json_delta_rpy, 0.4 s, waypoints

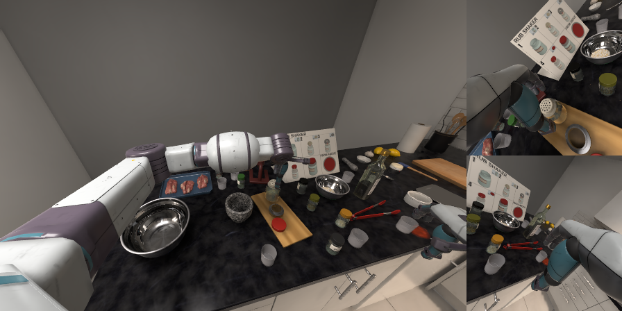R 605 -399 1116, 34 -11 -94, 93 -14 35, 96, tips 21 0 154, 30 116 155, 6 116 155. L 769 46 1072, 0 2 -100, -100 -6 0, 86, tips 22 -4 153, 30 -111 155, 6 -111 154. Base. Camera 135 32 1555, 80 31 -51, 37 -93 0

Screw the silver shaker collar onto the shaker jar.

{"right": {"position": {"x": 0.1, "y": 0.3, "z": 0.6}, "grip": 0.80, "thumb": {"thumb_x": 0.1, "thumb_y": 0.1, "thumb_z": 0.0}, "index": {"index_x": -0.1, "index_y": 0.3, "index_z": 0.0}, "middle": {"middle_x": 0.1, "middle_y": -0.4, "middle_z": 0.0}}, "left": {"position": {"x": -46.0, "y": -17.6, "z": -8.6}, "rotation": {"roll": -0.5, "pitch": -0.1, "yaw": -26.2}, "thumb": {"thumb_x": 0.1, "thumb_y": -0.1, "thumb_z": 0.0}, "index": {"index_x": 0.0, "index_y": 0.2, "index_z": 0.0}, "middle": {"middle_x": 0.0, "middle_y": 0.6, "middle_z": 0.1}}, "base": {"forward": 0.0, "left": -0.1, "turn_left": 0.0}}
